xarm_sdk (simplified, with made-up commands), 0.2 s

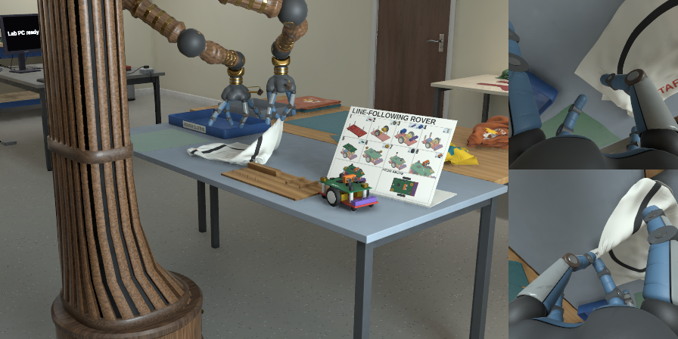R 688 -151 948, 0 0 -100, -35 94 0, 0, tips 0 -6 179, 116 0 177, 0 10 180, -116 0 177. L 657 116 883, -1 0 -100, 0 -100 0, 44, tips 0 32 179, 146 0 158, 0 -32 179, -146 0 157. Base. Camera -1117 -2145 1467, 62 74 -27, 77 -64 -1
right.set_servo_cartesian([687.7, -150.9, 948.1, -179.8, 0.0, -159.8])
right.set_gripper_position(0)
right.move_thumb(0.0, -5.6, 178.9)
right.move_index(115.9, 0.0, 177.0)
right.move_middle(0.4, 10.0, 179.6)
right.move_ring(-115.8, -0.1, 177.1)
left.set_servo_cartesian([656.8, 115.6, 883.4, -180.0, 0.7, -0.2])
left.set_gripper_position(193)
left.move_thumb(0.0, 32.0, 178.9)
left.move_index(145.9, -0.2, 157.7)
left.move_middle(-0.1, -31.9, 178.6)
left.move_ring(-145.8, -0.2, 157.5)
base.move(0.0, 0.0, 0.0)

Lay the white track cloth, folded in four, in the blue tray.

right.set_servo_cartesian([687.9, -150.9, 948.0, -179.9, 0.0, -159.8])
right.move_thumb(0.0, 18.9, 161.7)
right.move_index(116.1, -0.1, 177.1)
right.move_middle(0.5, -26.1, 151.9)
right.move_ring(-116.0, -0.1, 177.1)
left.set_servo_cartesian([664.9, 115.9, 855.4, -180.1, 0.0, -0.2])
left.set_gripper_position(192)
left.move_thumb(0.0, 32.7, 178.9)
left.move_index(145.6, -0.2, 157.9)
left.move_middle(-0.2, -31.9, 178.7)
left.move_ring(-145.7, -0.2, 157.0)
base.move(-0.1, -0.2, 0.0)
